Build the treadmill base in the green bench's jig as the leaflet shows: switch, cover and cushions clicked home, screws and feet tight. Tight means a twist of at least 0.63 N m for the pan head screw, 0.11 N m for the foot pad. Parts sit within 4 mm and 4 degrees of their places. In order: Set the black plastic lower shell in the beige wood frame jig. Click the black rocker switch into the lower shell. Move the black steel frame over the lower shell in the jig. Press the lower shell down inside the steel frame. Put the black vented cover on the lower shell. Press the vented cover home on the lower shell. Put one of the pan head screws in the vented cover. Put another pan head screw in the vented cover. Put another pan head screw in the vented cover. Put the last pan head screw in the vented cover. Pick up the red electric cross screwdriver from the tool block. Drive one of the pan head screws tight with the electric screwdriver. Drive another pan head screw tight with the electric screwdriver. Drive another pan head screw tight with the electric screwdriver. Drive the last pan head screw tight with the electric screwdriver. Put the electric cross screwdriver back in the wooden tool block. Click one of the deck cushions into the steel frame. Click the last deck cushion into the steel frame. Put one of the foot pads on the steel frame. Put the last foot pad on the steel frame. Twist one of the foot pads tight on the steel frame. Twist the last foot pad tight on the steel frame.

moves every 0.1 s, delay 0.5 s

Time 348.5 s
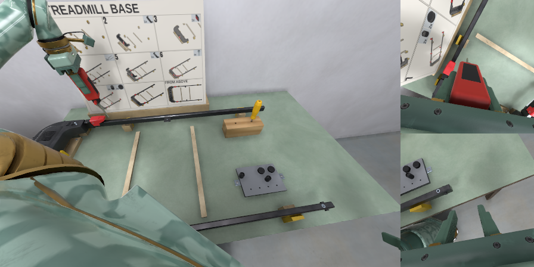C550 R617605254502587550600499497040e608571156 L390573363501600500542499409042e376540295 E532550

L464509499
L477507499500499501500
L489504499500499501500
L495501499
hold
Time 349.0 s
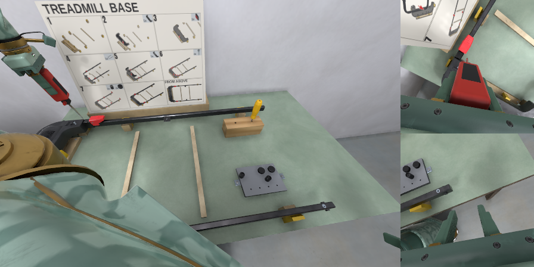C550 R616604254502587550600499497040e608571155 L360573361502600500547499411042e375535293 E532550

hold
hold
hold
hold
L500499500
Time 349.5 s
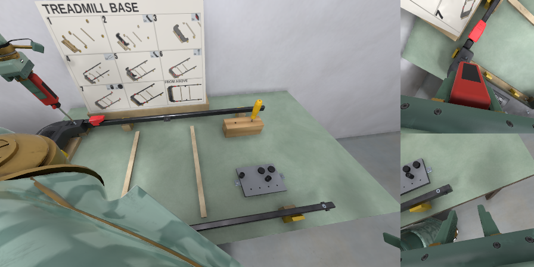C550 R616604253502587550600499497040e608571155 L349577361500600500548500412042e376535295 E532550

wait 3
L500500500
L500503500
L501507500
L500508500
L500507500
L500509500
L499510501
